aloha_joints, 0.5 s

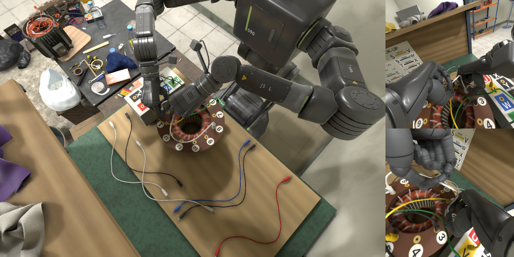R joints 90 34 -78 90 86 -57 35, 547 -31 176, -19 33 -92, 88 47 -1, 0, tips 18 35 106, 19 55 107, 6 45 62, -10 43 56, -22 42 51. L joints 115 33 -99 107 63 -58 93, 538 14 257, 16 -38 -91, -99 0 -17, 0, tips 18 -40 107, 20 -51 108, 6 -45 63, -10 -43 56, -22 -42 51. Torso joints 262. Base. Camera 686 294 832, -23 -29 -93, -74 67 -2
[2.011, 0.573, -1.735, 1.875, 1.097, -1.009, 1.629, 0.00, 0.018, -0.040, 0.107, 0.020, -0.051, 0.108, 0.006, -0.045, 0.063, -0.010, -0.043, 0.056, -0.022, -0.042, 0.051, 1.568, 0.596, -1.370, 1.572, 1.508, -0.999, 0.614, 0.00, 0.018, 0.035, 0.106, 0.019, 0.055, 0.107, 0.006, 0.045, 0.062, -0.010, 0.043, 0.056, -0.022, 0.042, 0.051, 0.262, 0.000, 0.000, 0.000]

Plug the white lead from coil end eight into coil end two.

[2.017, 0.579, -1.733, 1.887, 1.096, -1.014, 1.634, 0.01, 0.020, -0.057, 0.095, 0.022, -0.035, 0.096, 0.006, -0.045, 0.063, -0.010, -0.043, 0.056, -0.022, -0.042, 0.051, 1.565, 0.591, -1.377, 1.587, 1.499, -1.003, 0.630, 0.00, 0.020, 0.058, 0.093, 0.023, 0.035, 0.095, 0.006, 0.045, 0.064, -0.010, 0.043, 0.057, -0.021, 0.041, 0.052, 0.262, 0.000, 0.000, -0.001]
